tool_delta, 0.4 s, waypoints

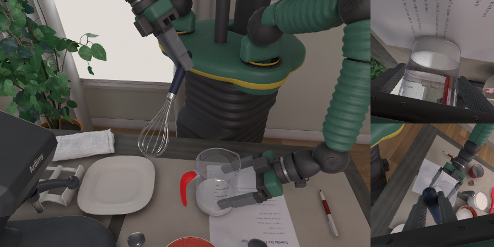R -6 270 573, 51 85 -15, 45 -42 -79, 24. L 99 561 451, -82 55 15, -18 0 -98, 105. Camera 631, -1 61 79, 100 1 0

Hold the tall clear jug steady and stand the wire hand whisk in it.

R526563500489520526477 L500500499499500500494
